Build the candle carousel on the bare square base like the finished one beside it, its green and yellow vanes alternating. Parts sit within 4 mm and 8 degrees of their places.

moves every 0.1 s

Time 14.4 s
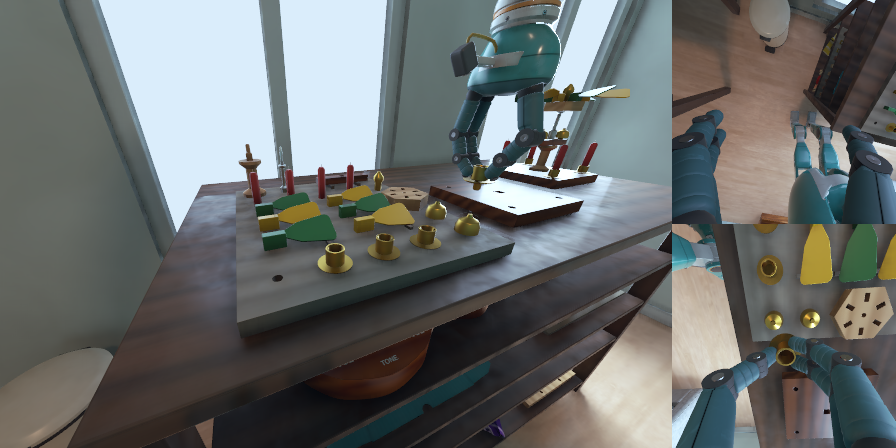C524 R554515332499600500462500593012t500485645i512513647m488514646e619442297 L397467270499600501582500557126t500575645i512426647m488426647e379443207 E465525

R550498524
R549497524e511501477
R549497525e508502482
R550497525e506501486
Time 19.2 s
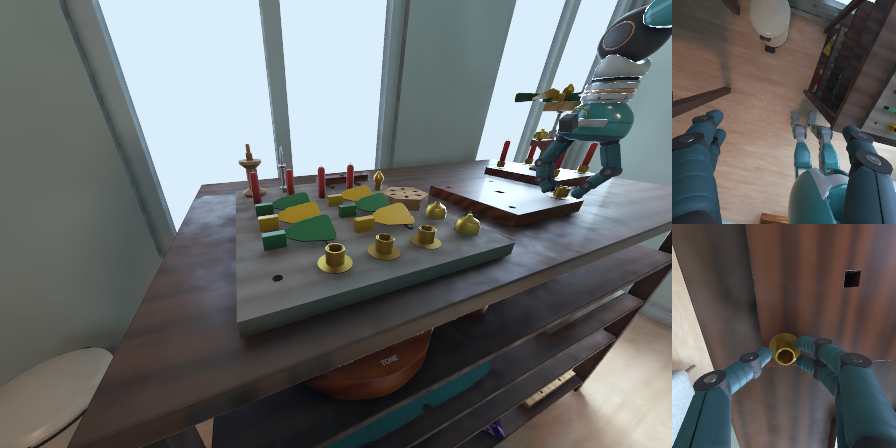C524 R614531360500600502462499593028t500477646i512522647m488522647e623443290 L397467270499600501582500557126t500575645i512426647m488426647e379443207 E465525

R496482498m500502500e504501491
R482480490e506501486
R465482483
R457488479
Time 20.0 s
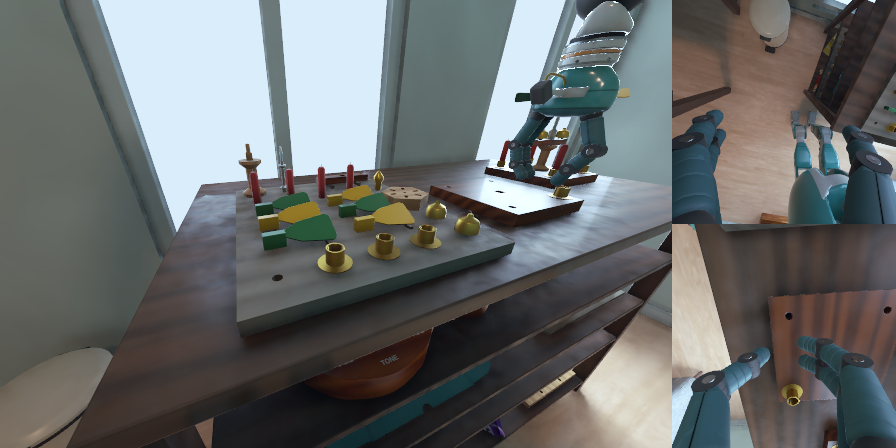C524 R586522346501600502462498593031t500476646i512523647m488524647e625442285 L397467270499600501582500557126t500575645i512426647m488426647e379443207 E465525

R453499478e496501512
R454499478e494500515
R454500477e491501519
R453499477499500500500e489501524
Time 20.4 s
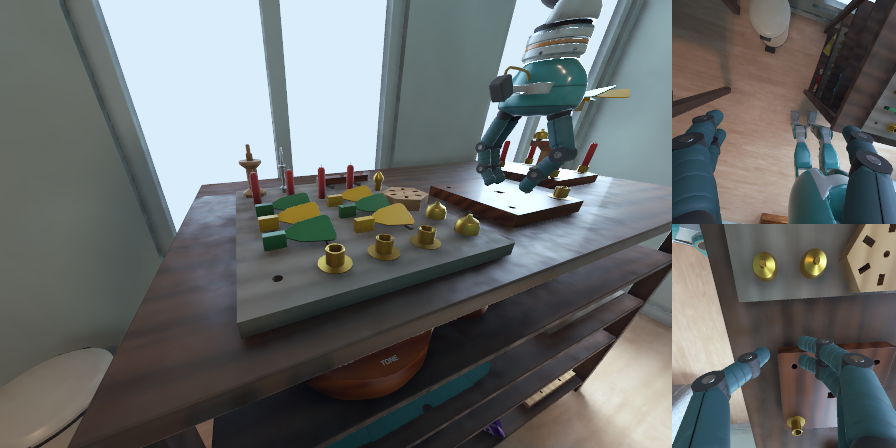C524 R566521336500600502462499593031t500476646i512523647m488524647e622442291 L397468270499600501582500557126t500575645i512426647m488426647e379443207 E465525

R453499477e485502529
R453499478
R453499478
R453499478
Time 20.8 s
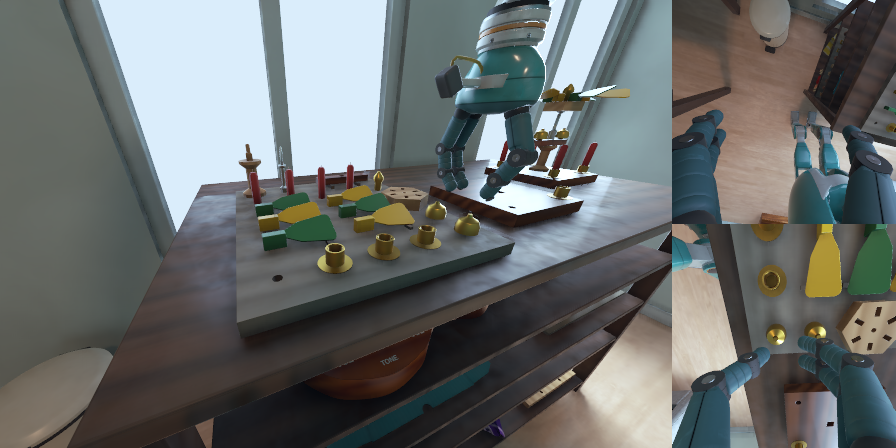C524 R545521327501600501462499593031t500476646i512523647m488524647e614443305 L397467270499600501582500557126t500575645i512426647m488426647e379443207 E465525

R454499478
R454499477
R453499477
R453500478e449501535
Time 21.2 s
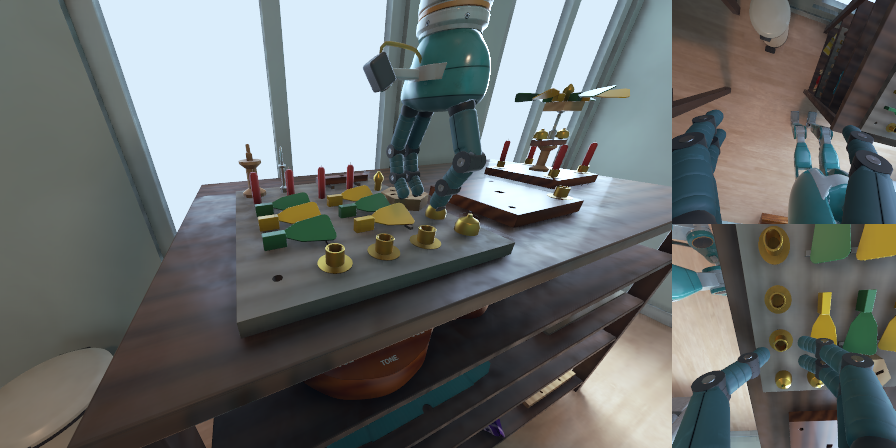C524 R525520317500600501462499593031t500476646i512523647m488524647e597444322 L398467270499600501582500557126t500575645i512426647m488426647e379443207 E465525

R453501478499500500500
R454503478
R457507479
R470513486
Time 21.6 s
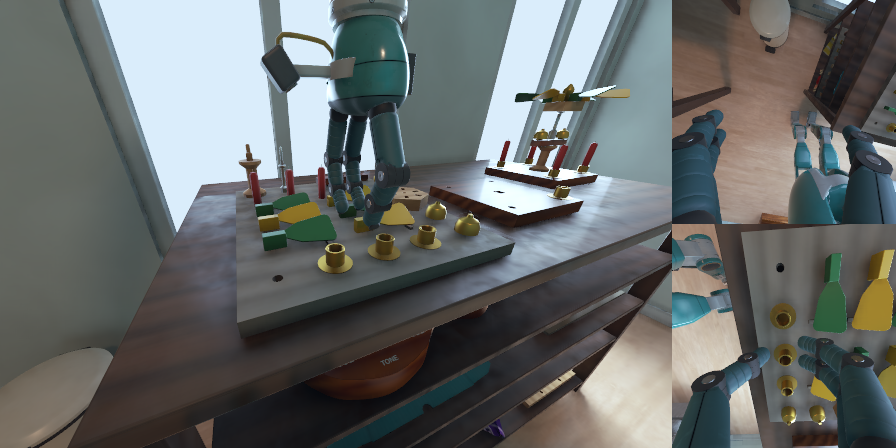C524 R505522307501600500462500593031t500476646i512523647m488524647e572446334 L397467270499600501582500557126t500575645i512426647m488426647e379443207 E465525

R483516492
R494511497
hold
R500500500
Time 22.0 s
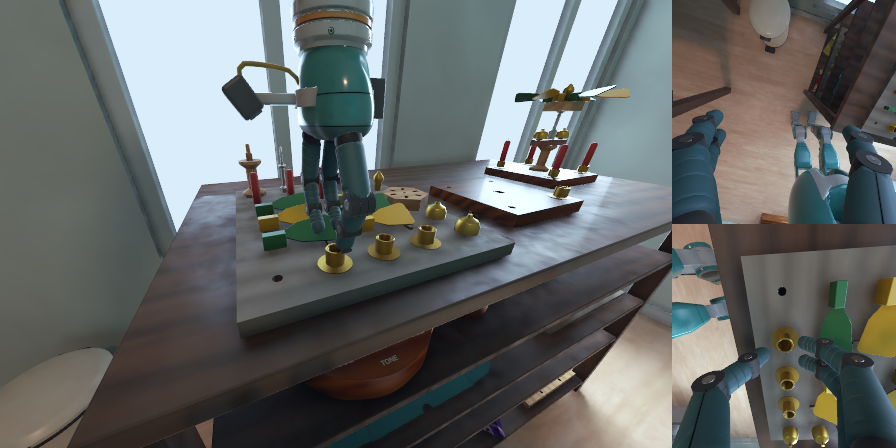C524 R500526305500600500462500593031t500476646i512523647m488524647e566449336 L398467270499600501582500557126t500575645i512426647m488426647e379443207 E465525

hold
hold
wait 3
R501508500t500505500i500494500m500495500
R501516500e498506502
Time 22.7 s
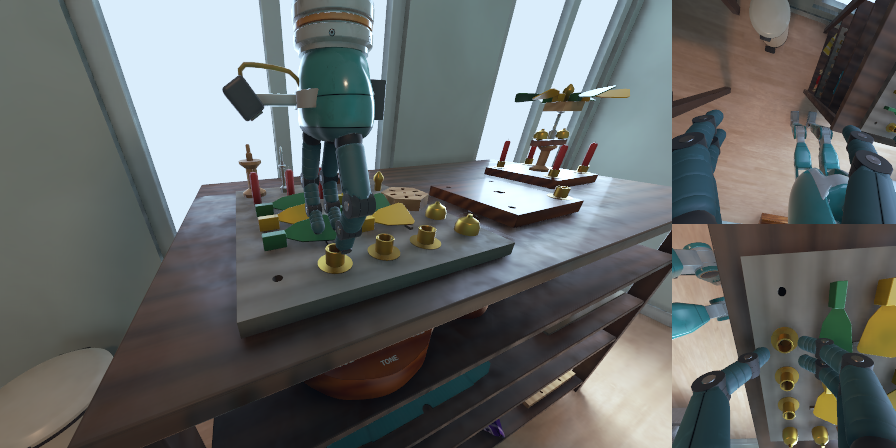C524 R500527305500600500462500593030t500476646i512523647m488523647e566450336 L397467270499600501582500557126t500575645i512426647m488426647e379443207 E465525

R501517500t500505500i500494500m500495500e497507502
R499512500t500505500i500494500m500495500e498505502
R499507500t500505500i500494500m500495500e498502501
Rt500505500i500494500m500495500
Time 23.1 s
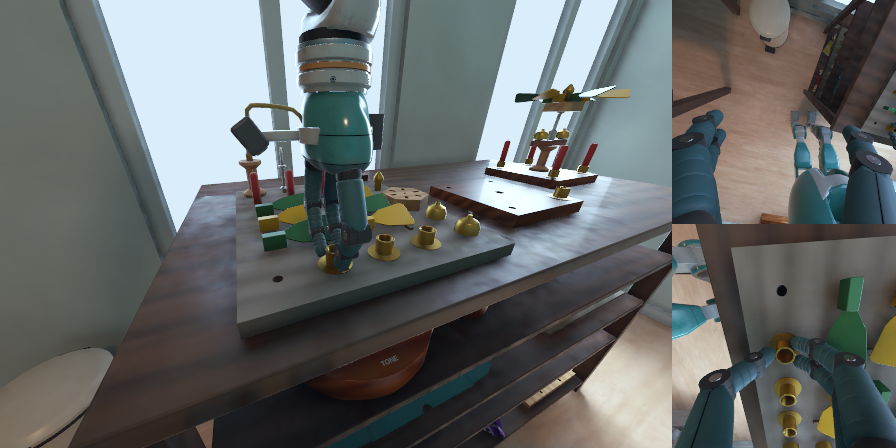C524 R500533305500600500462500593017t500482646i512515647m488517647e564452337 L398467270499600501582500557126t500575645i512426647m488426647e379443207 E465525

Rt500501500i500498499m500495500
Rm500498500
Rt500506498i500494498m500497499
Rt500512495i500491497m500494497
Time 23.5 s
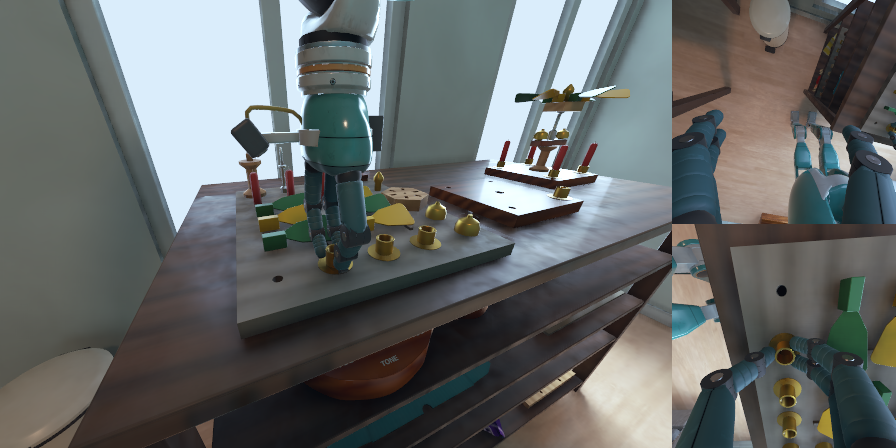C524 R500533305500600500462500593015t500483646i512514647m488514647e564452337 L397468270499600501582500557126t500575645i512426647m488426647e379443207 E465525

hold
Ri500491497m500494497
Rm500493498
Rt500509497
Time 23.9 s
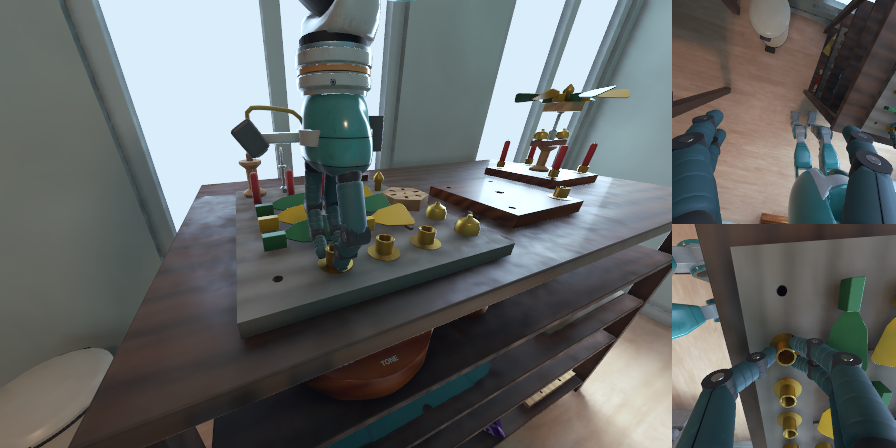C524 R500533305500600500462500593012t500485645i512514647m488514646e564452337 L398468270499600501582500557126t500575645i512426647m488426647e379443207 E465525

R500498500t500510497
R500492500
R502484502t500511496m500493497
R513478511i500490497m500492497
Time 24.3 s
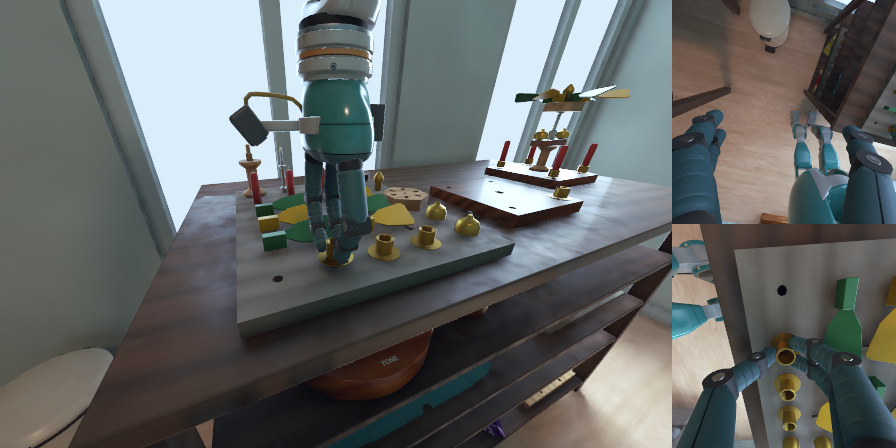C524 R501530305500600500462500593012t500485646i512514647m488514647e565450336 L397468270499600501582500557126t500575645i512426647m488426647e379443207 E465525

R525476522t500511495i500490496
R535481530t500513495i500489496m500491497
R540488535t500513494i500488495m500490496
R542493537
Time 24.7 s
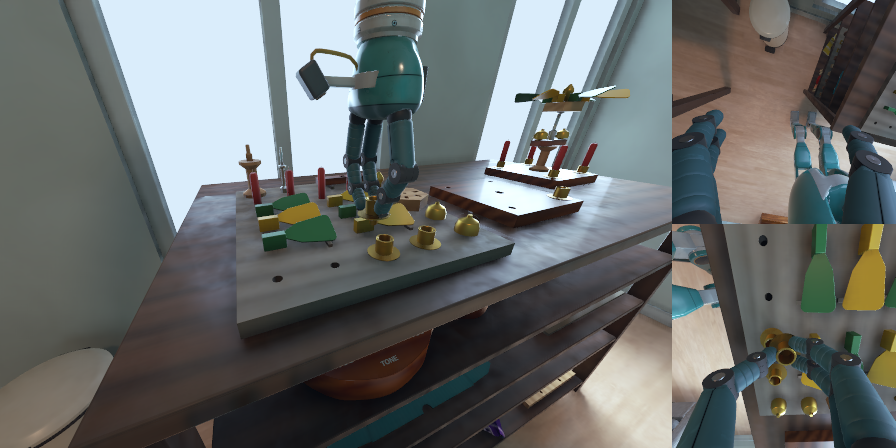C524 R515522317500600500462500593012t500485645i512513647m488514647e586446329 L398468270499600501582500557126t500575645i512426647m488426647e379443207 E465525

R541495537
R541495537
R542496537
R542496537
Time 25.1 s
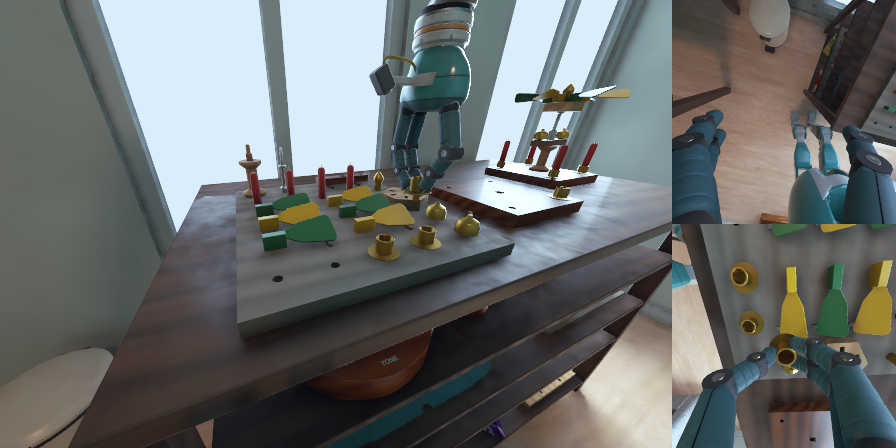C524 R533520334500600500462500593012t500485645i512513647m488514647e604444317 L398468270499600501582500557126t500575645i512426647m488426647e379443207 E465525

R541495536
R541495537
R542495537
R542495537
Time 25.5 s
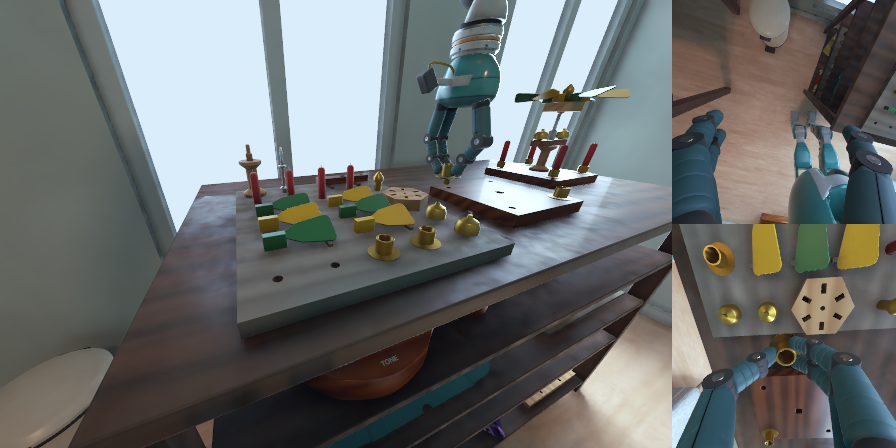C524 R551518350500600500462500593012t500485645i512513647m488514647e611443308 L397468270499600501582500557126t500575645i512426647m488426647e379443207 E465525

R541495538
R541496537e504503496
R542496537
R541495537
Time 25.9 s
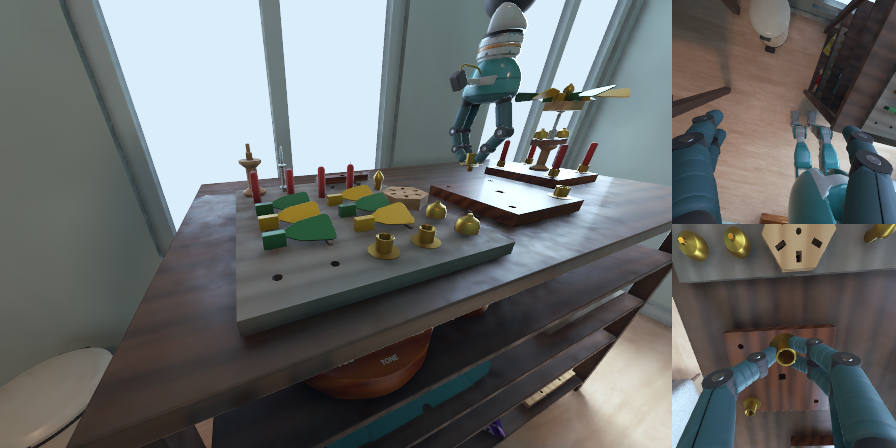C524 R570516366501600500462500593011t500485645i512513647m488514647e613443307 L397467270499600501582500557126t500575645i512426647m488426647e379443207 E465525

R542495537
R541496537501500500500
R541497538
R541500538
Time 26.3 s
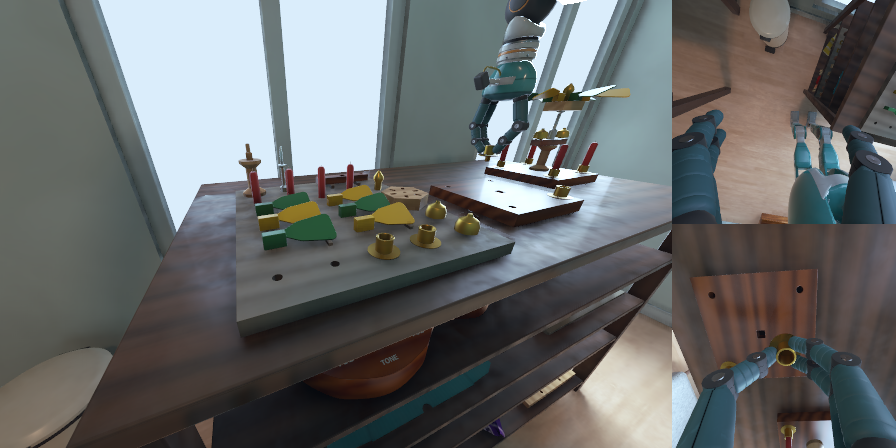C524 R588514382500600500462500593011t500485645i512513647m488514647e610444311 L397467270499600501582500557126t500575645i512426647m488426647e379443207 E465525

R539504536
R529511525
R516516514
R507512506
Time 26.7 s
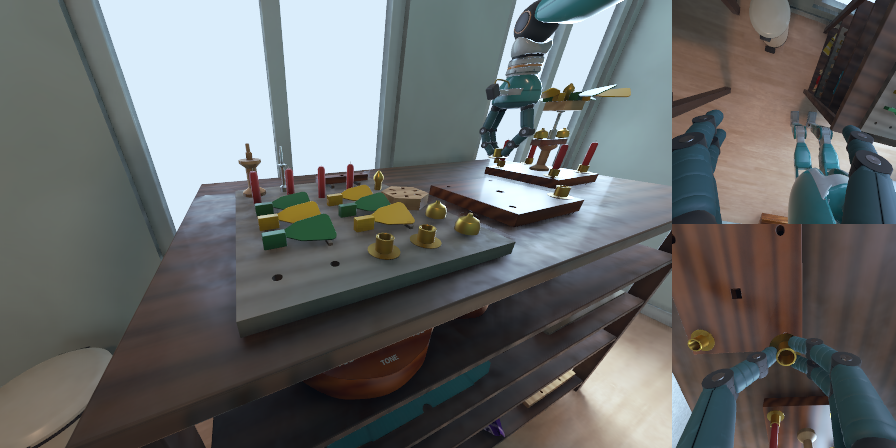C524 R600518393501600500462500593011t500485645i512513647m488514647e603448319 L397467270499600501582500557126t500575645i512426647m488426647e379443207 E465525

hold
Rt500512495i500490496
hold
hold
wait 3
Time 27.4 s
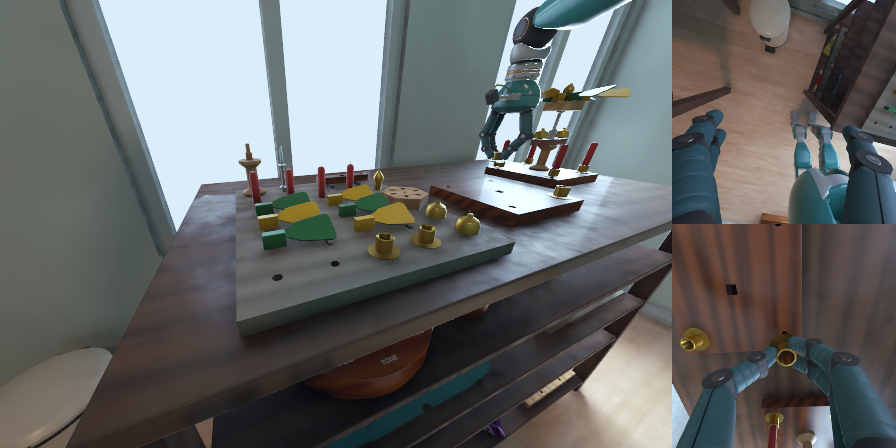C524 R601519393501600500462500593011t500485645i512512647m488514647e603449319 L397467270499600501582500557126t500575645i512426647m488426647e379443207 E465525

R500507499502500500500
R499515498503500500500m500489495
R500518498
R500517500501500500500
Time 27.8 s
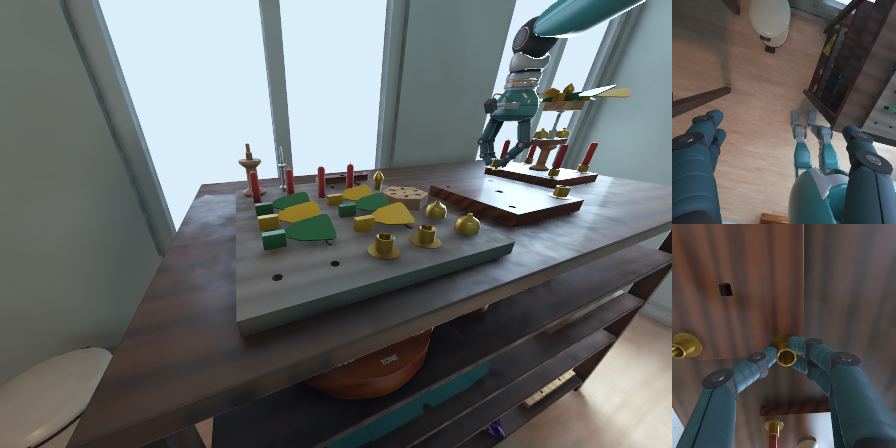C524 R601524393501600503462498593011t500485645i512512647m488514646e604449318 L397467270499600501582500557126t500575645i512426647m488426647e379443207 E465525

R500512500501500500500
R499507500
R500504500e498498501
R500504500e497498502
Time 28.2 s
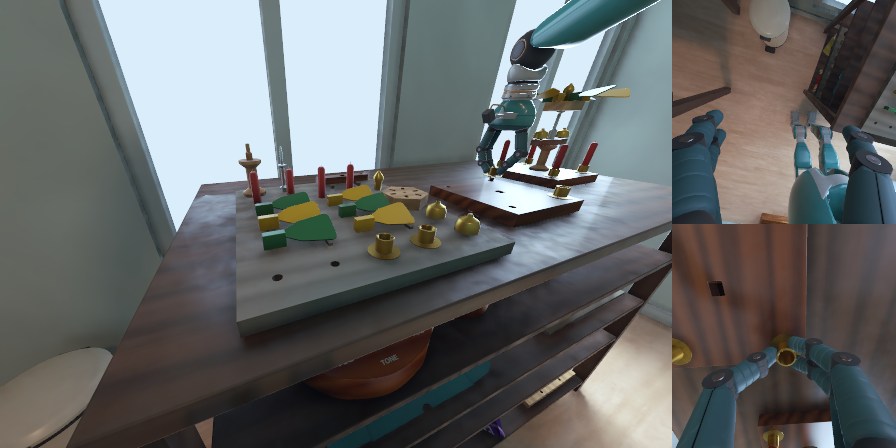C524 R601528393501600504462497593011t500485645i512512647m488514646e604450319 L397467270499600501582500557126t500575645i512426647m488426647e379443207 E465525

R500504500
R500506500t500510496i500492497m500491496
hold
hold
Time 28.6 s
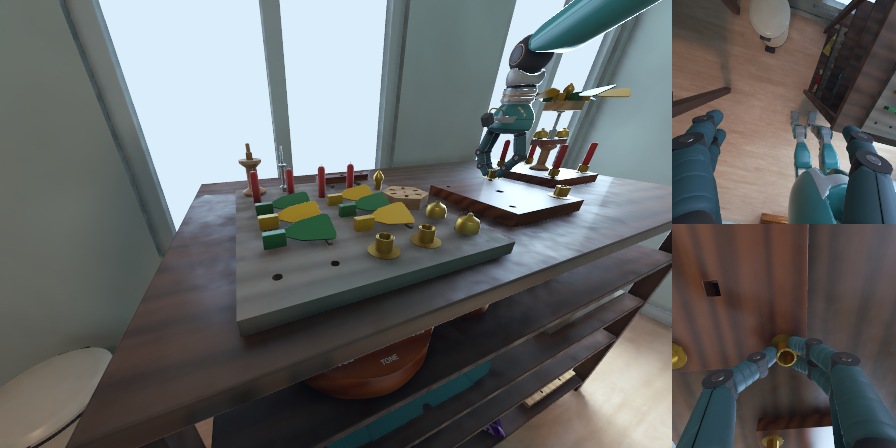C524 R601530393501600504462497593011t500485645i512512647m488514646e603450319 L398467270499600501582500557126t500575645i512426647m488426647e379443207 E465525

hold
R500502500t500505498i500496499m500495498
R500504500t500499500i500499500m500499500
R500504500t500499500i500502500m500502500
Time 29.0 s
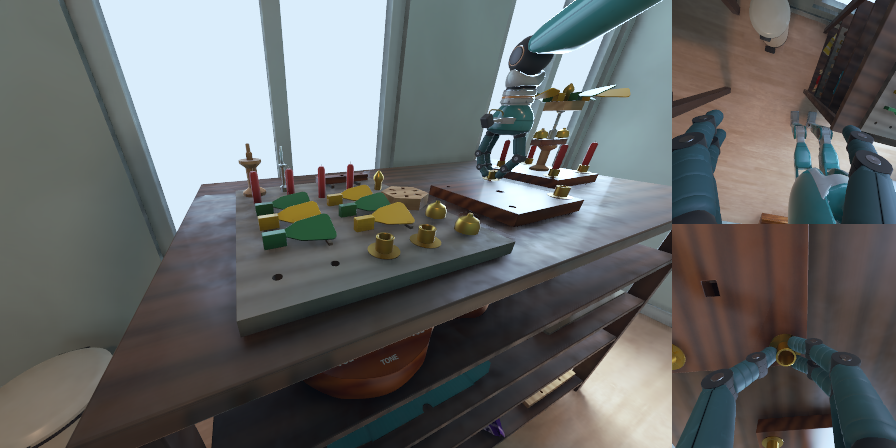C524 R601531393501600504462497593012t500484645i512513647m488514646e603450319 L397467270499600501582500557126t500575645i512426647m488426647e379443207 E465525

R500502500t500498500i500503500m500503500
R500501500t500497500i500504500m500504500
Rt500494500i500509500m500507500
Rm500505500
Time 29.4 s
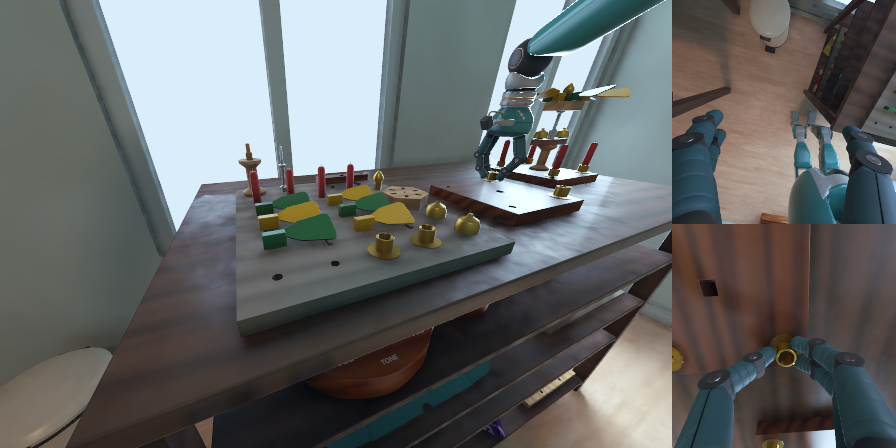C524 R601531393501600504462497593020t500480645i512517647m488518646e603450319 L397467270499600501582500557126t500575645i512426647m488426647e379443207 E465525

Ri500506500
R500498500t500497500i500504500m500503500
R499490499
R497480497
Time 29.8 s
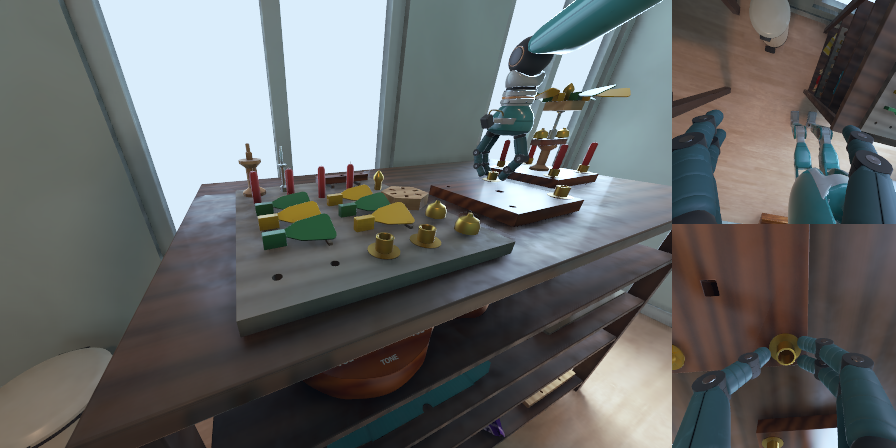C524 R600530393501600504462497593030t500476646i512523647m488523646e603449319 L397467270499600501582500557126t500575645i512426647m488426647e379443207 E465525

R487474487
R475473476
R467481468499500500500
R463490464
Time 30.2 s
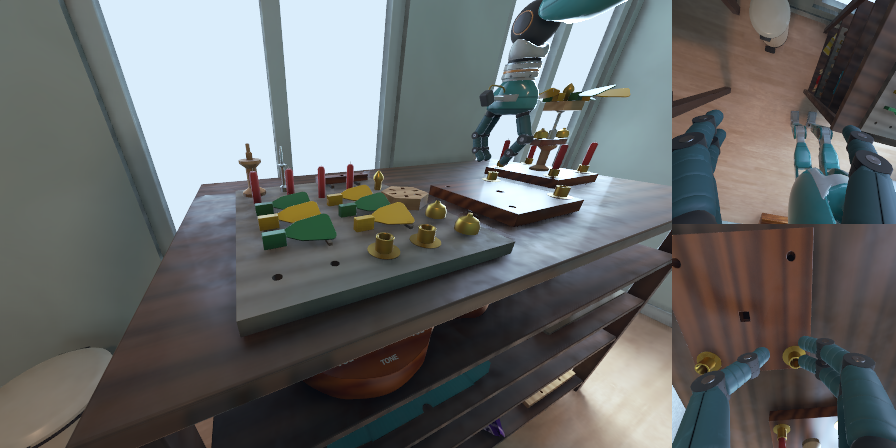C524 R591520384501600504462497593031t500475646i512524647m488524646e610445311 L397467270499600501582500557126t500575645i512426647m488426647e379443207 E465525

R462497462
R461500462
R461501462
R461501462498500501500
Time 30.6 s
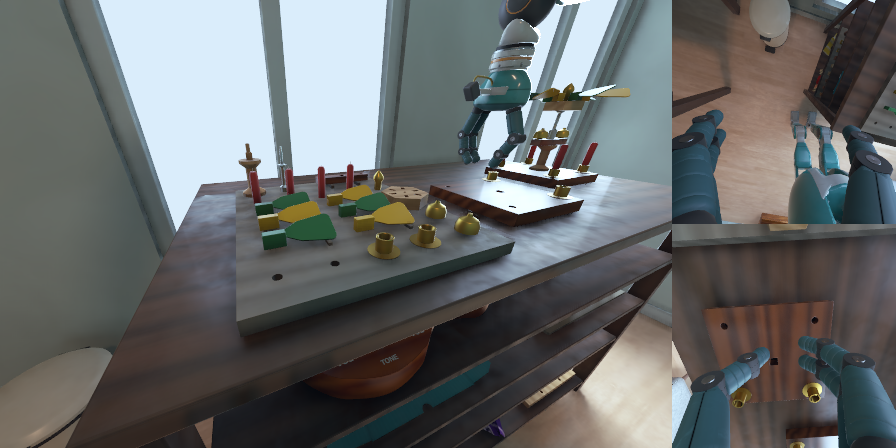C524 R574519368501600504462497593031t500475646i512524647m488524646e614443305 L397467270499600501582500557126t500575645i512426647m488426647e379443207 E465525

R461501462
R461501463
R461500463499500500500
R461500462
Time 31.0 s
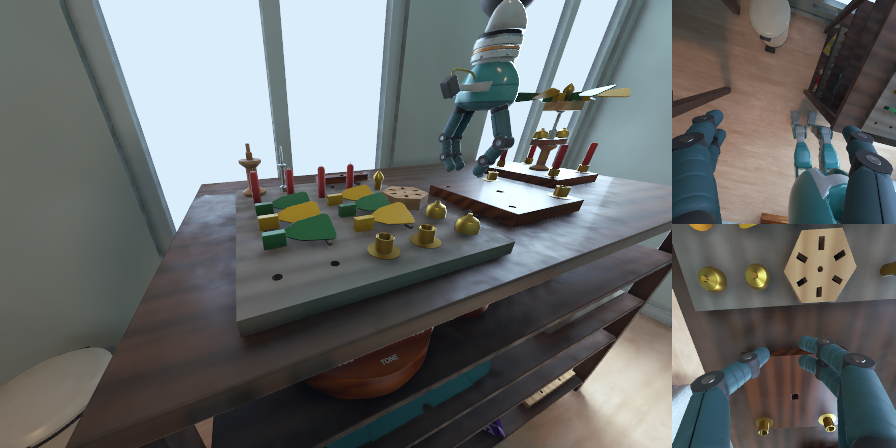C524 R557519351501600503462498593031t500475646i512524647m488524646e614442305 L397467270499600501582500557126t500575645i512426647m488426647e379443207 E465525

R461501462498500500500
R461501463
R461501463
R461501463
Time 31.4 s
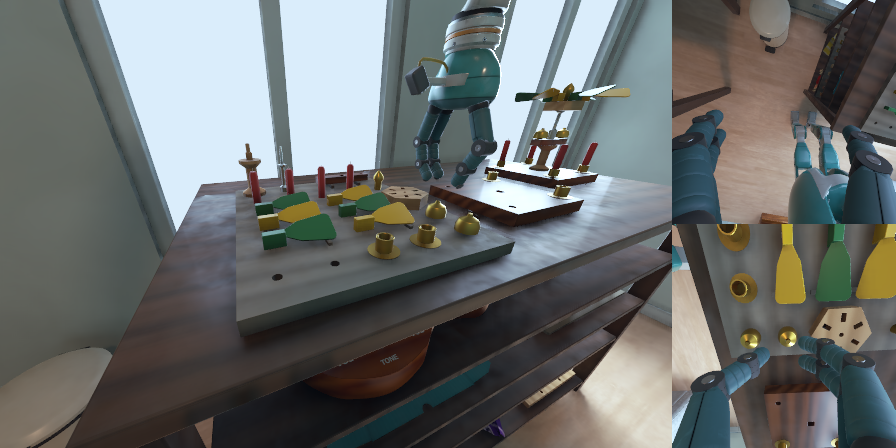C524 R540519335501600501462499593031t500475646i512524647m488524646e609443311 L397467270499600501582500557126t500575645i512426647m488426647e379443207 E465525

R461501463e475501524
R462502463
R462504464499500500500
R465509465
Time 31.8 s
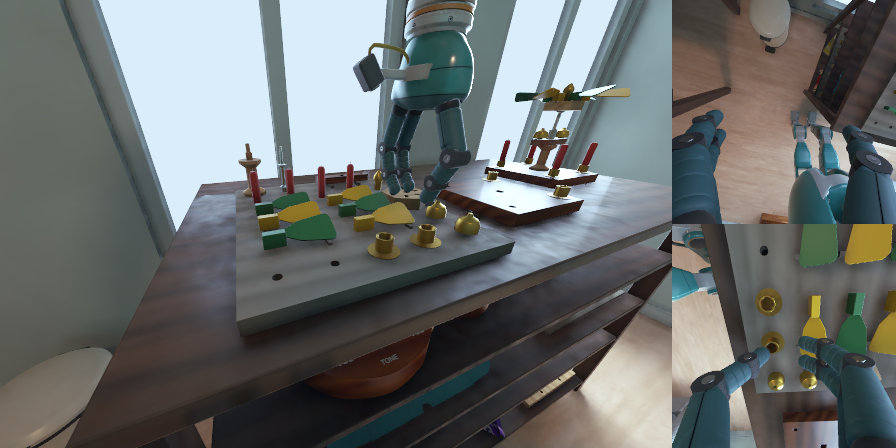C524 R523520319501600501462499592031t500475646i512524647m488524646e595444323 L397467270499600501582500557126t500575645i512426647m488426647e379443207 E465525

R474514476
R485516487
R494511494
hold
